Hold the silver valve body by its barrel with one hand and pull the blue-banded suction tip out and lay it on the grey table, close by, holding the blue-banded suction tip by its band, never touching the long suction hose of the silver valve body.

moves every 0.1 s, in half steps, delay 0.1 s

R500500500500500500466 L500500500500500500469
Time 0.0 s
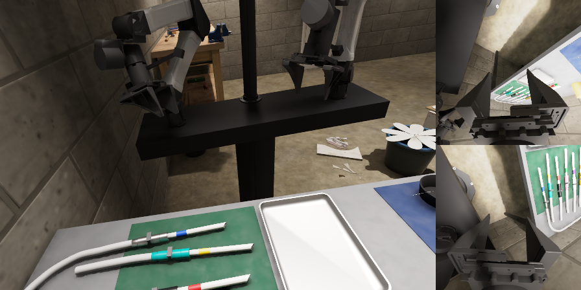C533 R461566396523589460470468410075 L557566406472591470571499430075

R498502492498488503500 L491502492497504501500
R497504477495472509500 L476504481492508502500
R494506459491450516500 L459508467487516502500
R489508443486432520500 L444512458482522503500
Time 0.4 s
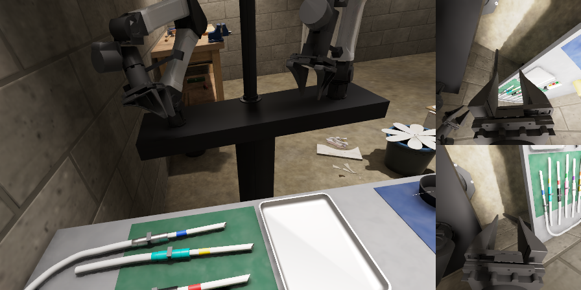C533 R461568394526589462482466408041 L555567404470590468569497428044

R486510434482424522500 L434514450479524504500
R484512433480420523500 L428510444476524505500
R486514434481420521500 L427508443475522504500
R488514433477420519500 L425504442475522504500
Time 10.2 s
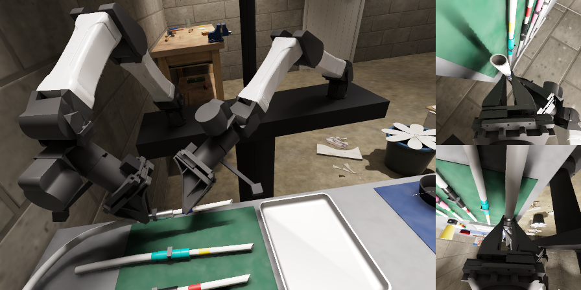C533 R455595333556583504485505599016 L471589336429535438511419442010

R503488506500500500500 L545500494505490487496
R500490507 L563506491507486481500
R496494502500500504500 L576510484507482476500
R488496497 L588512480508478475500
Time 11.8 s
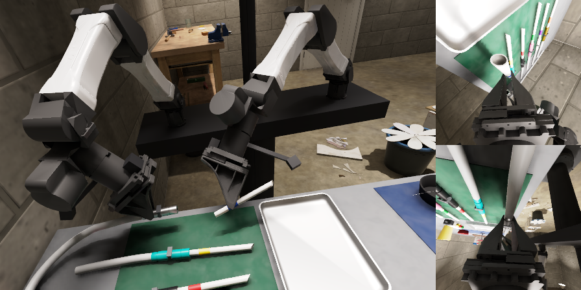C533 R455596336557582507486502599016 L498589333456558431501424435010

L516504509502498492500
L510504511
L504502509502500497500
R490510485496500502500 L494504503506496506500
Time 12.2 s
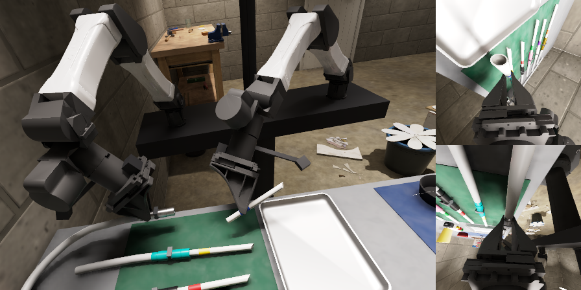C533 R454596336555583507485501599016 L501591332459559431501424435010

R493516480497500498500 L482514503514492515500
R492520474495500497500 L475514499522488522500
R490520466492500498500 L470516499526486527500
R488518465492500498500 L470520503528486528500
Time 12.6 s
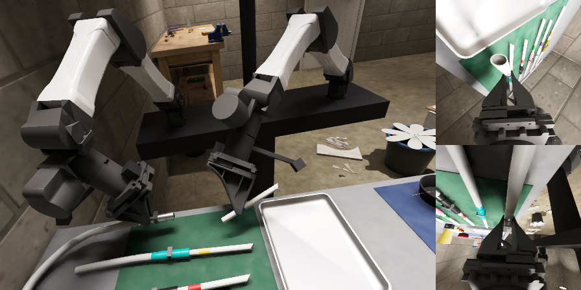C533 R453599334556583507485501599016 L498591332456561434513431428010

R488520465490500497500 L473526503528486528500
R489522468 L477528503529484526500
R492526474 L481524501530484527500
R495530485498500496500 L479520500530484527500
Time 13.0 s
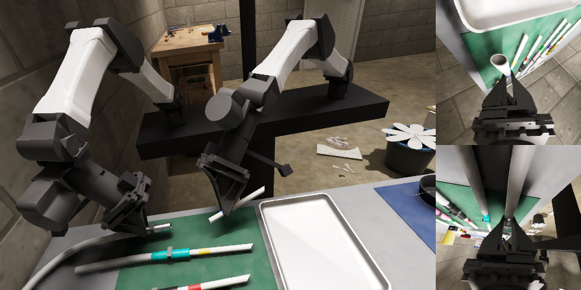C533 R451603330556582505486504599016 L491593333449563441535452419010

R499532495 L479518497528482528500
R498526496498500496500 L478520499528482528500
R498522496 L477522500528484528500
L474522497526486531500
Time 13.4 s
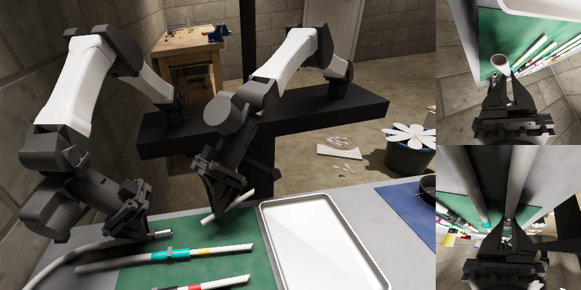C533 R451606330557582505486504599016 L487594333444562445550472418010

R498522499498498499500 L474522494523486532500
L474530497516490521500
L478540501508496510500
L493552500505498503500
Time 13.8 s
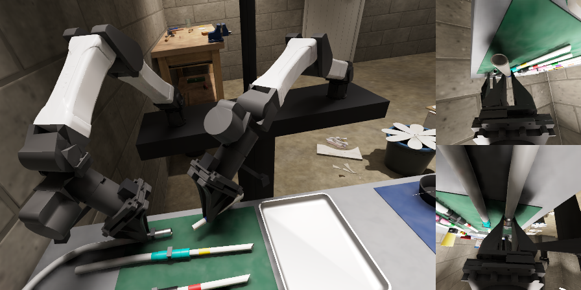C533 R451606330557582505486504599016 L481597333438558448559491420010

L501554503505500499500
L501542505
hold
hold
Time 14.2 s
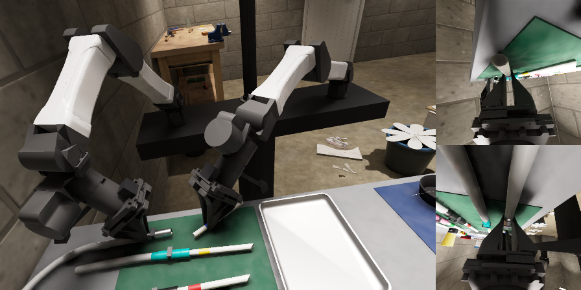C533 R451606330557582505486504599016 L481601333438559448559491420010

hold
L503534506
L501536505
L499532506503502499500
L501532503503500499500
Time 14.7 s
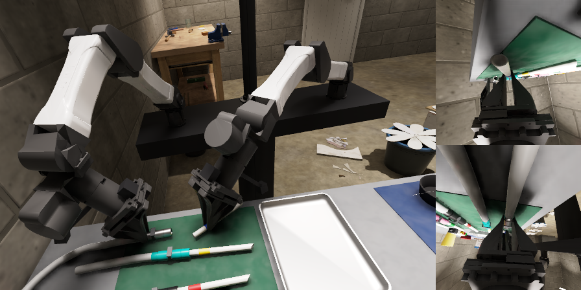C533 R451606330557582505486504599016 L481602333438559448559491420010

hold
hold
R498512499500500500524 L502518504503500499518
R500504500 L499504502500500500500
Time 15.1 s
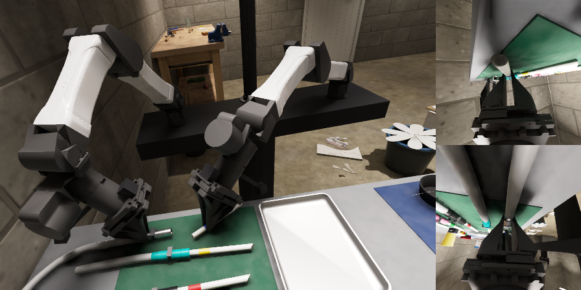C533 R451606330557582505486504599016 L481602333438558447559491420010

R498502499 L500504500
R497500498 L502504501
R496488500 L500488500
R497474501 L498470503
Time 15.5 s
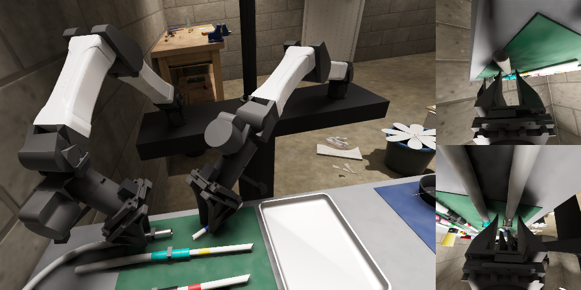C533 R451606330557582505486503599040 L481601332438557447559491420028

R496452500493504505500 L502448508498500496500
R491432495483508509500 L509426512492500493500
R486420496476512509500 L516408521487500490500
R486424504475514511500 L518402529485500489500
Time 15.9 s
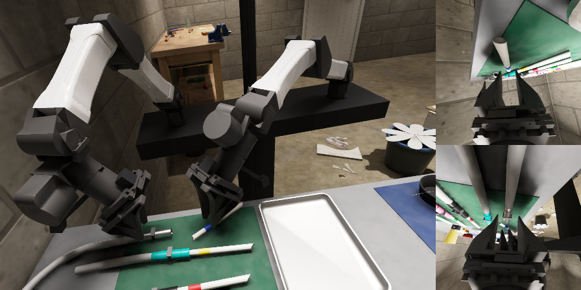C533 R451599330555583500489508599040 L482596334440560447559488420028

R484436511477514512500 L523410539485502489500
R479444516480516511500 L529426545486502487500
R477452512482514510500 L530446543486500487500
R478460510485512510500 L525458533489500491500
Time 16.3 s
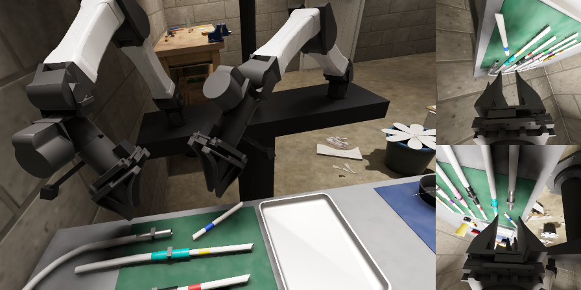C533 R449587332550585483496522598040 L488582341445560442557477421028

R483472506489508507500 L514472520
R489484503 L504478509494500499500
L498478503
hold
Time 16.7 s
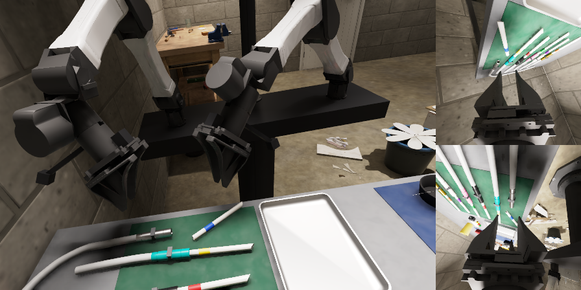C533 R447583333547586478498526596040 L491581345448561441557473422028

hold
hold
hold
hold
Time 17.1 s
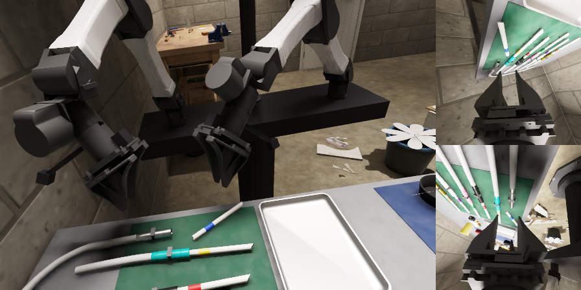C533 R447583333547586478498526596040 L491581345448562441557473422028

hold
hold
hold
hold
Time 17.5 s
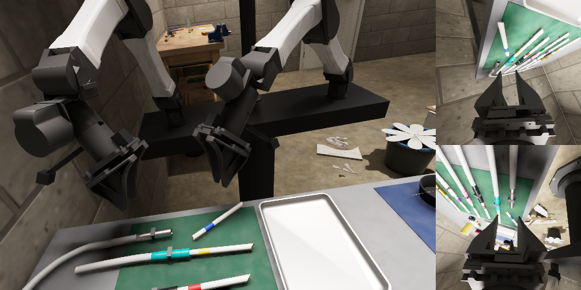C533 R447583333547586478498526596040 L491581345448562441557473422028

done
